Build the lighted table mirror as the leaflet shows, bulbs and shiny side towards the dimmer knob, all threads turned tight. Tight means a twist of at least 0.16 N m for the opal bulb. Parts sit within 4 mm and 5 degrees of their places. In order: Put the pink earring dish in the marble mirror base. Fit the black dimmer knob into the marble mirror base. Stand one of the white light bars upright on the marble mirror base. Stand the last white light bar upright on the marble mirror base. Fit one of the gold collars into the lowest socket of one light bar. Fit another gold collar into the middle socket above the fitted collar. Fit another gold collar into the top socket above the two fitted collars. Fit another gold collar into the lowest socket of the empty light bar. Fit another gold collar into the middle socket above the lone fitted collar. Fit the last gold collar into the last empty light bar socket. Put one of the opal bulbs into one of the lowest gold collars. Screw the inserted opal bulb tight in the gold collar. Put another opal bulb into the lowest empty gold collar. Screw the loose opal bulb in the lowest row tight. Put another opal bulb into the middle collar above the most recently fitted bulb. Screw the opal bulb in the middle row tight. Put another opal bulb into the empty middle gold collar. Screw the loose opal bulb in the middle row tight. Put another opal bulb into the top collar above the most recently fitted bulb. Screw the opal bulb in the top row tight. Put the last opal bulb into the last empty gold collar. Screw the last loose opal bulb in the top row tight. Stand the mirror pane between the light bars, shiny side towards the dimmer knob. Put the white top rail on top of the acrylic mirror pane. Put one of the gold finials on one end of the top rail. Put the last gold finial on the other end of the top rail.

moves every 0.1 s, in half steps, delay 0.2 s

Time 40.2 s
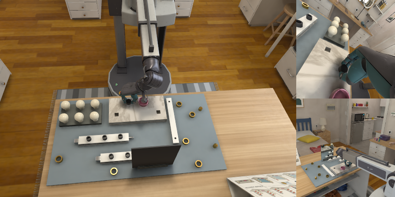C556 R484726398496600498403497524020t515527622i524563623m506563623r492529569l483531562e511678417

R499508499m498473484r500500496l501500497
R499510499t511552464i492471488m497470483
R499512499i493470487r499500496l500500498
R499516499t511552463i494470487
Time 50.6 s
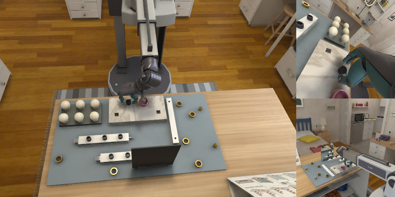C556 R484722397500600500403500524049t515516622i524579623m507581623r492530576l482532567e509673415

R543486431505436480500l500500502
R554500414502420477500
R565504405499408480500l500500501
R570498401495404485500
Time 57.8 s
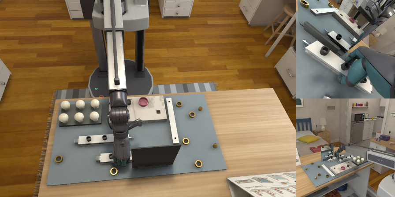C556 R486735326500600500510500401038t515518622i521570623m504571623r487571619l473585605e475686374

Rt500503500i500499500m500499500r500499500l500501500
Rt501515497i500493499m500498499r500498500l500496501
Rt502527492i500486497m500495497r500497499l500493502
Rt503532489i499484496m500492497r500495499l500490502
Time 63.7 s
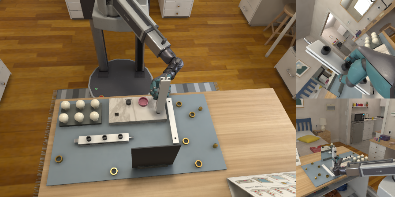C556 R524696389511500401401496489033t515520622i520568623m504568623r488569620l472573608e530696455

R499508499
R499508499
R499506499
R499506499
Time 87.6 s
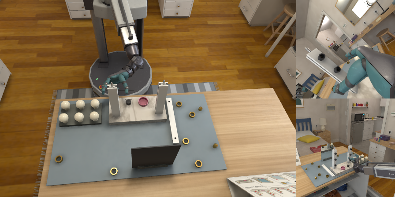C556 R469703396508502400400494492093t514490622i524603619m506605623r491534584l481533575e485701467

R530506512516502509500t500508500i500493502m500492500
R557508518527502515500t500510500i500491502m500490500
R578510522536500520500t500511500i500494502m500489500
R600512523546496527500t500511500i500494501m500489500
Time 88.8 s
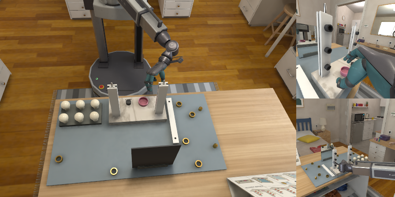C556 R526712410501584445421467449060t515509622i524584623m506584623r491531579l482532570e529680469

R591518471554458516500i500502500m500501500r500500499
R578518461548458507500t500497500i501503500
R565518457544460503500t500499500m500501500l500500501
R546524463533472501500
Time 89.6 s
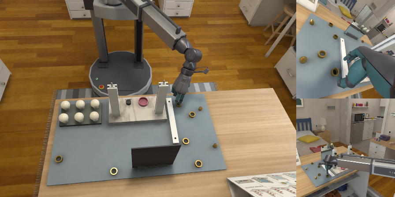C556 R554723403500600500459500409058t515511622i524584623m506584623r491531578l482532570e547674445

hold
R499504499
hold
Rm500499500
R499518499501500499500t500504500i500497500m500496500
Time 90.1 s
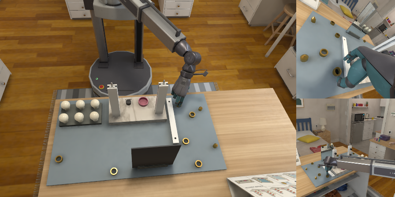C556 R554725403500600499459500409058t515511622i524584623m506584623r491531578l481532570e547676445

R499542499t500507500i500494500m500492500
R499554499499498499500t500510500i500491500m500490500
R500552497t500509500i500490500m500489500
R499534499500500500500i500490500m500494500
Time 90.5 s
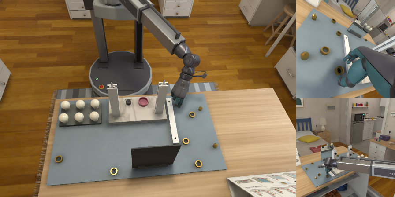C556 R555732403501600499460500409045t515517622i524579623m506577623r491531578l481532570e546682445

R499514499t500504500m500494500
Rt500504500i500495500m500496500
Rt500503500
Rt500504500
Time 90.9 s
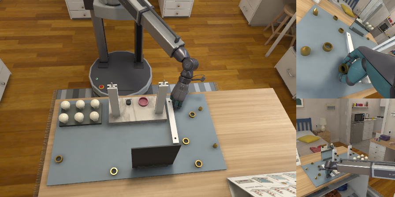C556 R555736403501600499460500409029t515524622i524569623m506568623r491531578l481532570e546686445

Rt500506498i499495499m500496498r500500499l501500500
Rt501514496i499491498m500492497r500499496l501499497
R499504499t502516495i498490498m500490497l502499496
Ri499492498m500492497r500499496
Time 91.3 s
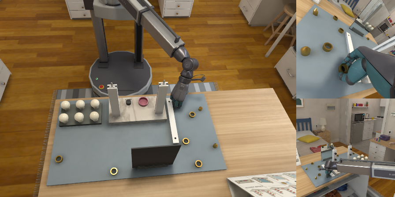C556 R555736403501600499460500409025t515526622i524566623m506566622r491531578l482532569e546686445

Ri499492498r500499496l502500496
Rt501514496m499493498r500499496l501500496
Rt501513496i499493499r500499496l501499496
Rm500494498r500499496l501499496
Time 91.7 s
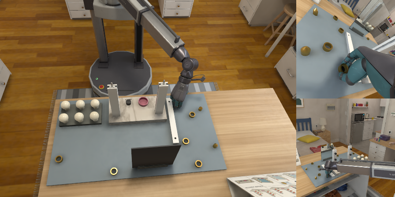C556 R555736403501600499460500409024t515526622i524565623m506566622r491530573l483531564e546686445

Rt501511497i499494499r500499496l501500496
Rt501508498i499495499m500496499r500499496
R499486499t500506498i499496499m500497499r500499496
R499464499t500505499i499497499r500500497
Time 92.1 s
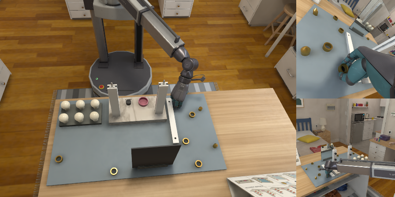C556 R555736403501600499460500409025t515526622i524566623m506566623r492528569l484531559e546686445

R484454499487506499500t500505499m500498499r500501498l500500502
R466456501470516497500t501507498m500497499l500500503
R454466508453522494500t501511497i499495499m500495498r500501498l500500502
R445476514440524490500t502515496i499493499m500493498r500500497l501500500
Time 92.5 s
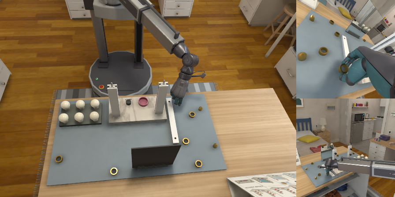C556 R551727403502599489455491411026t515525622i524566623m506566623r492529568l483531559e544680449

R438482519433522489500t502516495i499491498m500492497r500500496l501500499
R431482517429518491500l500500499
R428488520428510492500t501513497i499493499m499493498l500500499
R430494522428502492500t501512497m499494498r500500497
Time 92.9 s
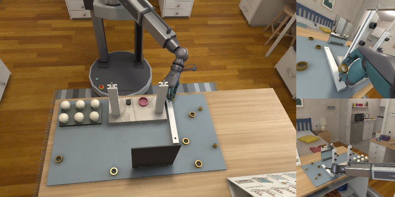C556 R538721405504583444440457433024t515526622i524565623m507566623r492529566l483531558e534690468

R436498527432496493500t501511497i499494499
R441502533439492495500t501509498i499495499m500496499
R461504515455490496500t500506498i499496499m500497499
R481504488472492498500t500504499i499497499m500498499r499501500l501500502
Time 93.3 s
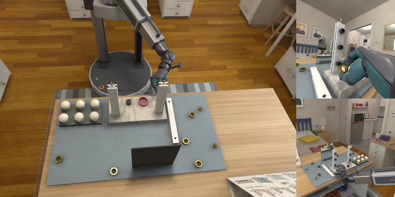C556 R525718410509546412438433459025t515526622i524566623m506566623r492529564l483531557e520708481

R494504472487498499500t500503499i499498499r499501502l501500504
R499504472494500500500t501505499r499501503l501500505
R500504483t501510498i500495499m500496499
R497504492t501515496i499492499m500494498r500500499l501500501
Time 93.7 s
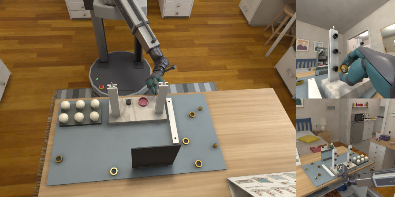C556 R523717406512534407438429466026t515525622i524566623m506566623r492530567l483531559e517715477

R497502497t502520494i499489498m500491497r500500496l501500499
Rt502518494i498490498l501500498
Rt502515496i499492499m500492498r500500496
Rt501511497i499494498m500494498l500501499
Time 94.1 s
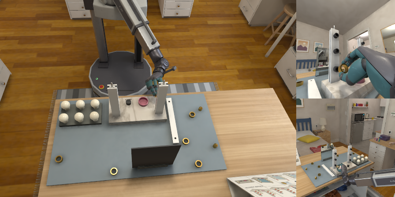C556 R523717405512534407439429466024t515527622i524565623m506566623r492529566l483530559e517715476

Rt501507498i499495499m500496499r500500497
R500504494t500505499i499496499m500497499r500500498l501500501
R503504491499502501500t500504499i499498499m500498499r500500501l501500503
R502502486t501504499r499500503l501500505
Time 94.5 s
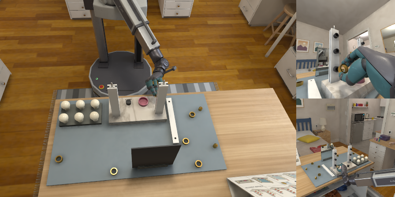C556 R523717405512534407439429466025t515525622i524565623m506566623r492529564l483531557e517715476

R501502479t501503500m500499500r499500504l500500506
R499502472499500499500t501504499i500498500r499500504l500501506
R501502470t501509498i500496500m500496499l501501503
R502504474t501510497i499495499r500500497l501500499
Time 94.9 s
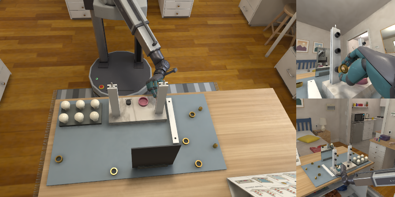C556 R523717401511533406438428468026t515525622i524566623m506566623r492530570l482531562e518716472

R501506482t500507498i499496499r500499496l501500497
R501508490497500500500t500505499i499497499m500497499l501500498
R500512494487500499500t500504499m500498499r500500498l501500501
R498514496474500498500r500501500l501500503
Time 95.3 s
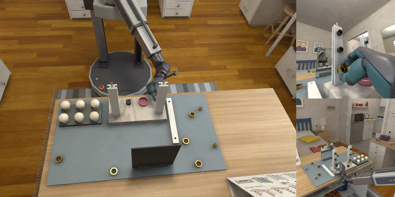C556 R524718397511532406438428468025t515526622i524566623m506566623r492529568l483531560e519717468

R500514494465500497500t501507499m500497499
R500514492463500495500t501510498i499495500m500496499r500500498l501500501
R498510487470500497500t501512497i499494499m500495498r500500496l501500498
R500508486480500498500t501509498l501500497
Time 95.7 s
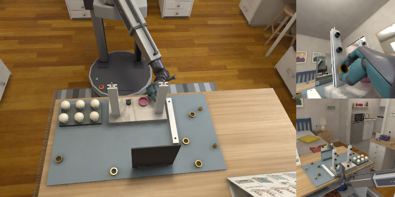C556 R524719396512509401437424486025t515526622i524566623m506566623r492530569l483531562e520730464

R500506486489500497500t500507498i500496499m500496499r500500496
R500504489t500505499m500498500l501500500
R498504493t500504499i500498500r499500500l501500502
R498504496500500500500t500503499r499500502l500501504
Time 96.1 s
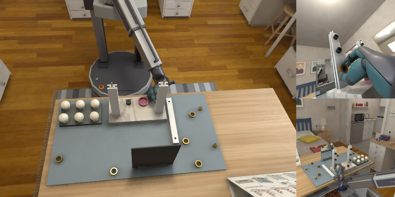C556 R524719393512499401436424494025t515525622i524565623m506566623r492529566l483531559e521735459

Rm500498499r499500504l500501505
Rt500503499r500501504l500501505
Rt501503500r500501503l501500505
Rt500502500i500499500m500499500r500500501l500500502
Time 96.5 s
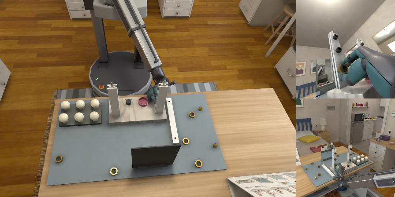C556 R524720393512498401436424494026t515525622i524565623m506566623r492530571l482531563e521735459

Rt500501500i500499500m500500501r500499498l500500499
Rt500500499i500501500m500501500l500500498
Rt500499500l500500498
Rt500499500i500502500m500501500
Rt500499500m500502500
Rt500496500i500504500m500504500
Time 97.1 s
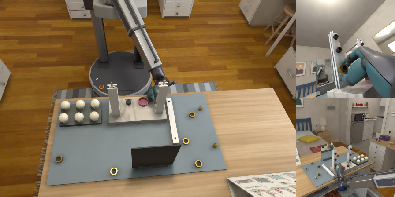C556 R524720393512499401436424494028t514523622i524566623m506567623r492529571l482531563e521735459

Rt500493500i500509500m500509500r500501503l500501502
Ri499510500m500509500l501500505
Ri499507499m500506500r499501506l500501505
Rt501500500r499501503l500501502
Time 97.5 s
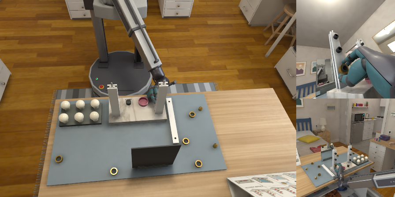C556 R524720393512499401436424494040t514518622i524573624m506573623r492530572l482531563e521735459

Rr500501503l500501502
Rl500501502
Rt500501500i500499500l500500504
Rr500500501l500500503
hold
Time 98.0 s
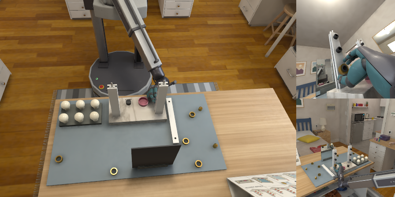C556 R524720393512499401436424494045t515518622i523577623m506577623r492531577l482532570e521735459

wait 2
R496504521t500498500i500503500m500502500
R497500547501500501500t500494500i500506500m500506500
R517478560512506508500t500493500i500507500m500506500
R545458560527514515500t500495500
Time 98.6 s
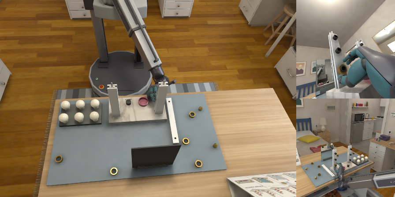C556 R524720398512499401436423493049t515516622i523579623m506580623r492531578l482532570e521734464

R579458550547516517500
R603468543563514515500
R616486538570510511500
R617502539572508505500
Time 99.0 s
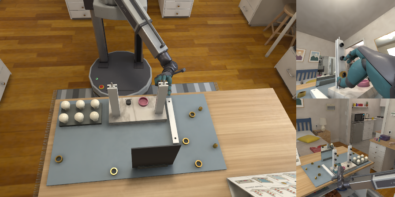C556 R539712410500531405443422474058t515511622i523584623m506584623r492531578l482532570e536713478

R617508542572504502500
R613508544571500501500
R600506543564496503500
R582506536552492503500
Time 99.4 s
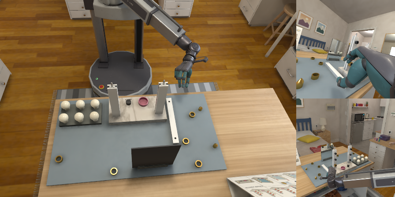C556 R565714421495574433444443440058t515511622i523584623m506584623r492531578l482532570e560691483

R559508525540492502500
R536506515527494501500
R517504508514496500500
hold
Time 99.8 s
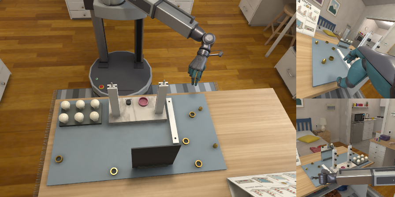C556 R579715428496591458448463423058t515511622i523584623m506584623r492531578l482532570e571680482

hold
hold
B503499500
B511494500
B523488500
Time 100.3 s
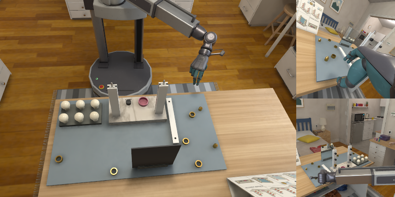C556 R580715429497592460449464422058t515511622i523584623m506584623r492531578l482532570e572680481

R496504493 B534482500
B543477501
B549474501
R499502499 B553472500
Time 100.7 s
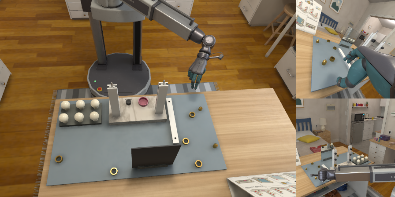C556 R574715417497592460449464422058t515511622i523584623m506584623r492531578l482532570e565680467

B554472500
B552473501
B548475501
B540479500
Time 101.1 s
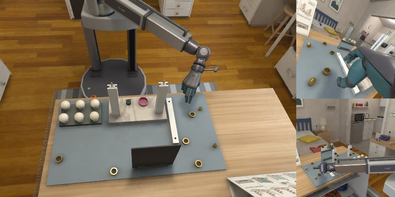C556 R563715394497592460449464422058t515511622i523584623m506584623r492531578l482532570e554680444

B531484500
B519490500
hold
hold
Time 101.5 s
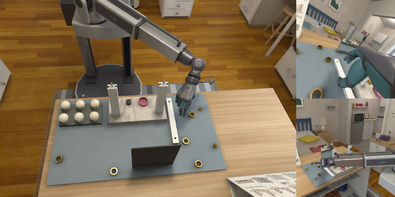C556 R556715378497592460449464422058t515511622i523584623m506584623r492531578l482532570e547680431

hold
hold
R500504497503498500500 B500500500
R517510505517490502500
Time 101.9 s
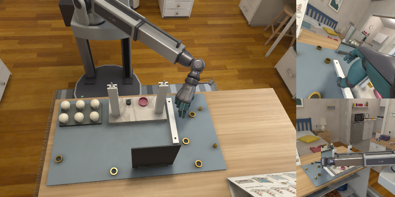C556 R556715378497592460449464422058t515511622i523584623m506584623r492531578l482532570e547680431

R537514516534480502500
R559514525547468503500
R569512532551460502500
R552520524538470500500
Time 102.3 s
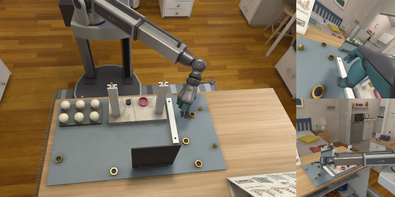C556 R561717381499597476458478412058t515511622i523584623m506584623r492531578l482532570e550674428

R526532513521484498500
R507534504510494498500
R500528500
R499518499
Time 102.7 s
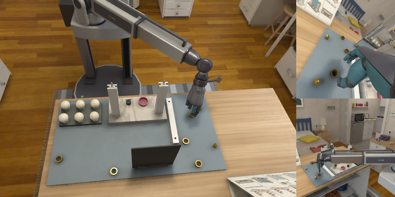C556 R571722386500600499476499403058t515511622i523584623m506584623r492531578l482532570e553674425

hold
hold
hold
hold
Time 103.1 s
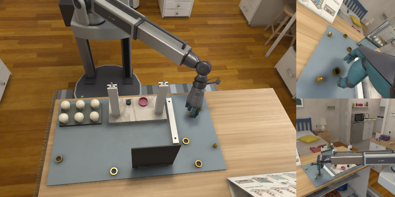C556 R571725387500600500476500403058t515511622i523584623m506584623r492531578l482532570e553676425

R500524497t500502500i500497500m500498500
R500548497500500497500t500505500i500494500m500494500
R500554497t500508500i500491500m500491500
R499548499t500510500i500489500m500490499
R499528499t500508500i500489500m500489500
